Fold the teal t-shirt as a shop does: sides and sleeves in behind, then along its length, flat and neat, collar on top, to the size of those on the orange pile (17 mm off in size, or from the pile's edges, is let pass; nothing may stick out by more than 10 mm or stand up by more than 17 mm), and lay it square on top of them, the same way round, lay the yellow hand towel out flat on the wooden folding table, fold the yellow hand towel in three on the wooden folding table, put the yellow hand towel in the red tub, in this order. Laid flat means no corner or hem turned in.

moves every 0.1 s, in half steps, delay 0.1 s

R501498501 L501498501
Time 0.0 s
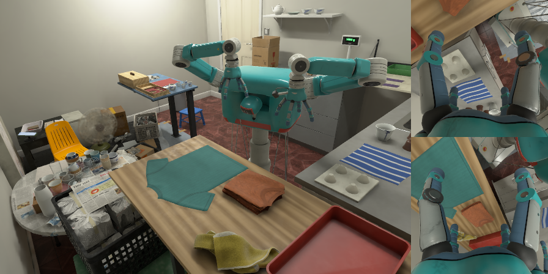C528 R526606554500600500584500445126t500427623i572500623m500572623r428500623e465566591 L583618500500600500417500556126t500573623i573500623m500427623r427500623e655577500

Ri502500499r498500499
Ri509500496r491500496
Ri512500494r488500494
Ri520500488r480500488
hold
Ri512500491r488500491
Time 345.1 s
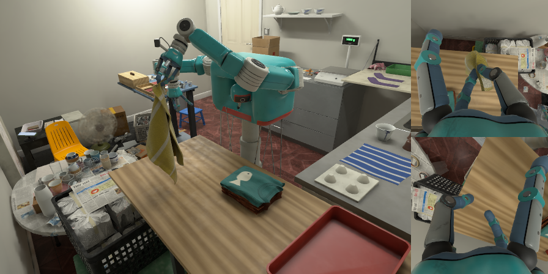C528 R451635586500600500542500409029t500478624i590500614m500521623r404500609e424591654 L453568488447575460416448513000t500503624i575500622m500492625r424500622e536565478

L509458530508490514500e502474510
L509460530506490514500e508466510
L509464528506490512500e506472510
L511466526506492510500e502480510
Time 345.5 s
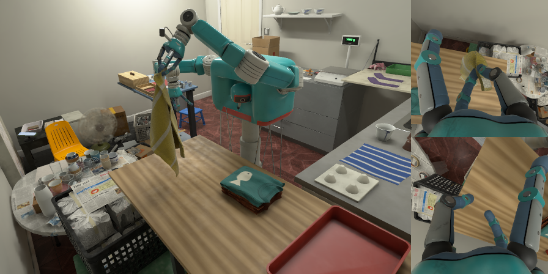C528 R451635586500600500542500409029t500478624i590500614m500521623r404500609e424591654 L455559495442571460422438503000t500502624i575500622m500492625r424500622e537558482

L511470524506492510500e504478508
L508472522506492510500e512472506
L508474520504494508500
L508478518504496506500
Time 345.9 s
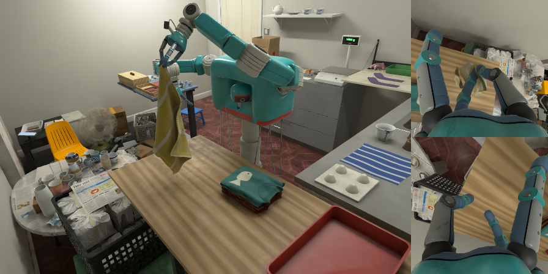C528 R451635586500600500542500409029t500478624i590500614m500521623r404500609e424591654 L456554499440569460426433496000t500501624i575500622m500493625r424500622e538554483

L506488510
L502494502502498502500
L502496500
hold
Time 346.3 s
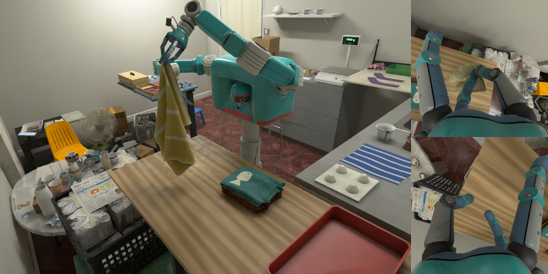C528 R451635586500600500542500409029t500478624i590500614m500521623r404500609e424591654 L457552500439569460427432493000t500501623i575500622m500493625r424500622e538552484

hold
hold
hold
E485495
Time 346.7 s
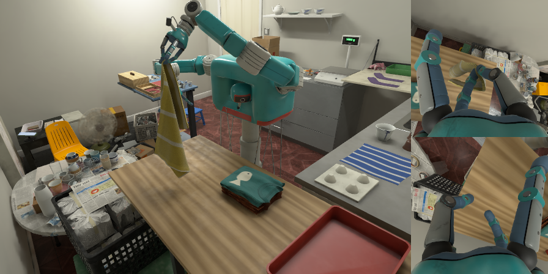C528 R451635586500600500542500409029t500478624i590500614m500521623r404500609e424591654 L457552500439569460427432494000t500501623i575500622m500493625r424500622e538552484

E457485
E422472
E392461
E373454
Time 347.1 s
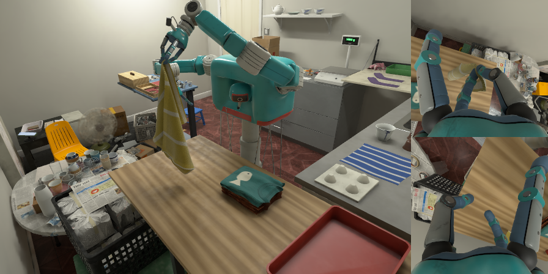C528 R451635586500600500542500409029t500478624i590500614m500521623r404500609e424591654 L457552500439569460427432494000t500501623i575500622m500493625r424500622e538552484

E370453
E382457
E410467
E446480
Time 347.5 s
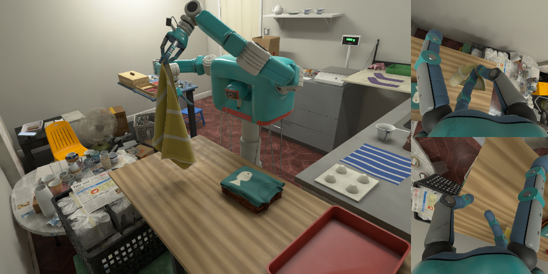C528 R451635586500600500542500409029t500478624i590500614m500521623r404500609e424591654 L457552500439569460427432494000t500501623i575500622m500493625r424500622e538552484

hold
hold
hold
hold
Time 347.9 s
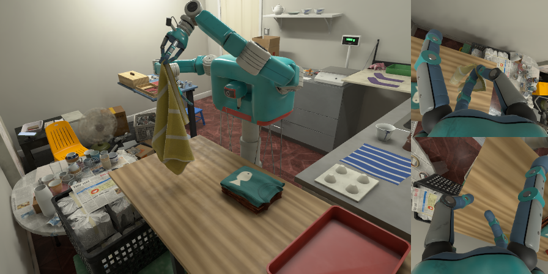C528 R451635586500600500542500409029t500478624i590500614m500521623r404500609e424591654 L457552500439569460427432494000t500501623i575500622m500493625r424500622e538552484

hold
hold
hold
hold
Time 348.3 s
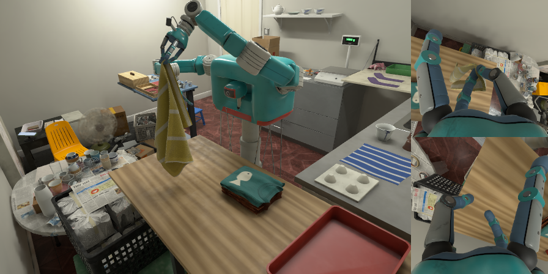C528 R451635586500600500542500409029t500478624i590500614m500521623r404500609e424591654 L457552500439569460427432494000t500501623i575500622m500493625r424500622e538552484

hold
hold
hold
hold
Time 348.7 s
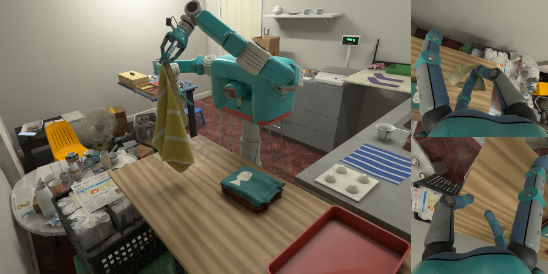C528 R451635586500600500542500409029t500478624i590500614m500521623r404500609e424591654 L457552500439569460427432494000t500501623i575500622m500493625r424500622e538552484

hold
hold
hold
hold
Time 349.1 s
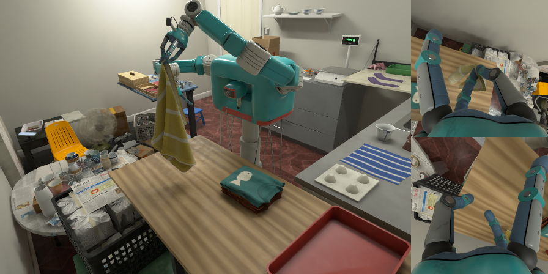C528 R451635586500600500542500409029t500478624i590500614m500521623r404500609e424591654 L457552500439569460427432494000t500501623i575500622m500493625r424500622e538552484

hold
hold
hold
hold
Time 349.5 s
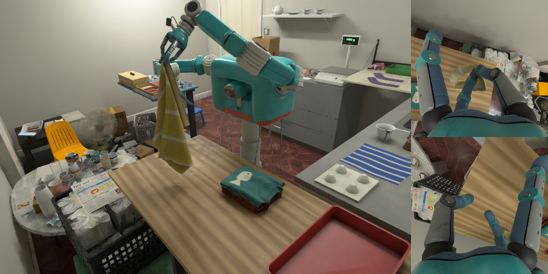C528 R451635586500600500542500409029t500478624i590500614m500521623r404500609e424591654 L457552500439569460427432494000t500501623i575500622m500493625r424500622e538552484

hold
hold
hold
hold
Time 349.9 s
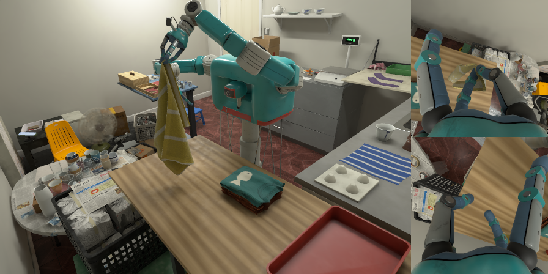C528 R451635586500600500542500409029t500478624i590500614m500521623r404500609e424591654 L457552500439569460427432494000t500501623i575500622m500493625r424500622e538552484

hold
hold
hold
hold
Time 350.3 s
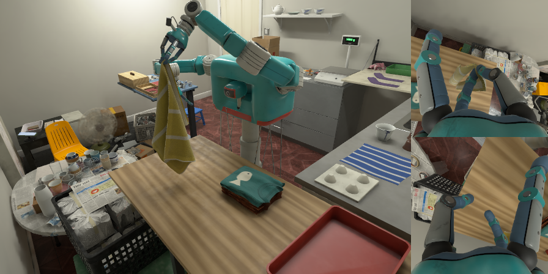C528 R451635586500600500542500409029t500478624i590500614m500521623r404500609e424591654 L457552500439569460427432494000t500501623i575500622m500493625r424500622e538552484

hold
hold
hold
hold
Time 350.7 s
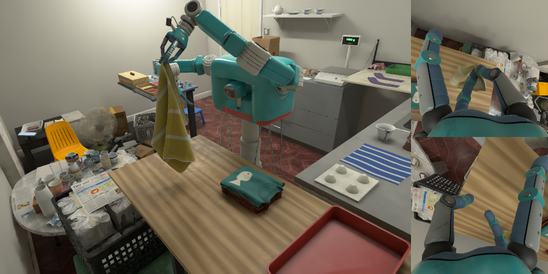C528 R451635586500600500542500409029t500478624i590500614m500521623r404500609e424591654 L457552500439569460427432494000t500501623i575500622m500493625r424500622e538552484

hold
hold
hold
hold
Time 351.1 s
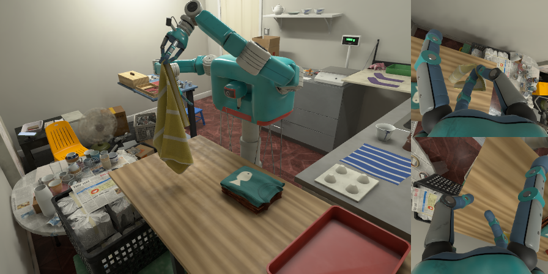C528 R451635586500600500542500409029t500478624i590500614m500521623r404500609e424591654 L457552500439569460427432494000t500501623i575500622m500493625r424500622e538552484

hold
hold
hold
hold
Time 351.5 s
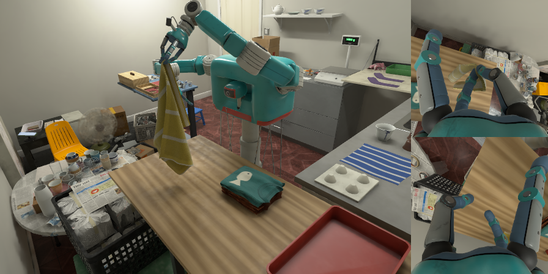C528 R451635586500600500542500409029t500478624i590500614m500521623r404500609e424591654 L457552500439569460427432494000t500501623i575500622m500493625r424500622e538552484

hold
hold
hold
hold
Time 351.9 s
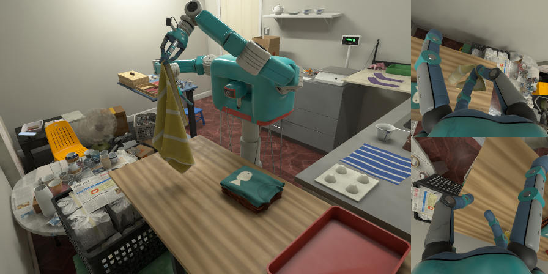C528 R451635586500600500542500409029t500478624i590500614m500521623r404500609e424591654 L457552500439569460427432494000t500501623i575500622m500493625r424500622e538552484

hold
hold
hold
hold
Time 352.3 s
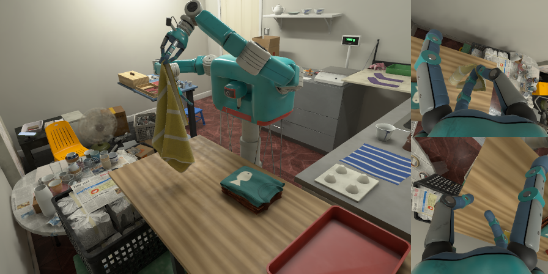C528 R451635586500600500542500409029t500478624i590500614m500521623r404500609e424591654 L457552500439569460427432494000t500501623i575500622m500493625r424500622e538552484

hold
hold
hold
hold
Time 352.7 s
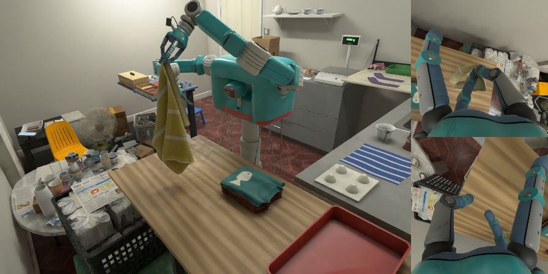C528 R451635586500600500542500409029t500478624i590500614m500521623r404500609e424591654 L457552500439569460427432494000t500501623i575500622m500493625r424500622e538552484

hold
hold
hold
hold
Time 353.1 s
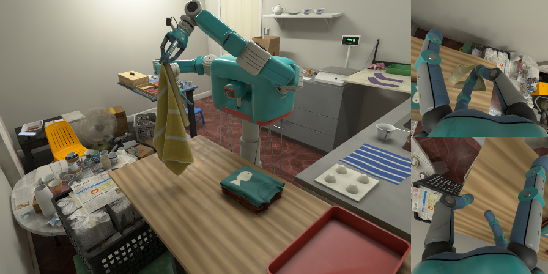C528 R451635586500600500542500409029t500478624i590500614m500521623r404500609e424591654 L457552500439569460427432494000t500501623i575500622m500493625r424500622e538552484

hold
hold
hold
hold
